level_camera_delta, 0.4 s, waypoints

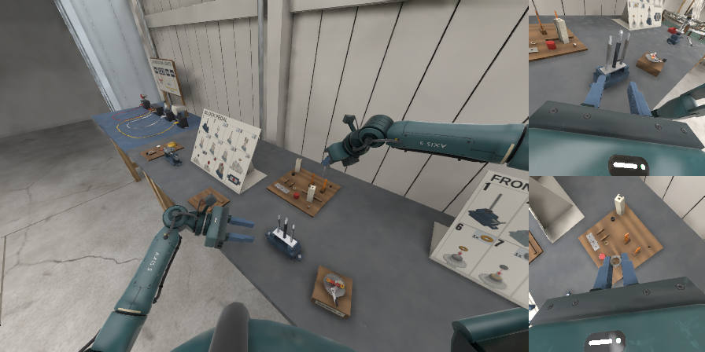R 226 335 526, -21 79 58, 93 -2 35, 17. L -44 453 321, 94 34 5, 4 2 -100, 40. Base. Camera 548, 0 60 80, 100 0 0

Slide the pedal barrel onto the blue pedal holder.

R403488384499466501483 L500500500
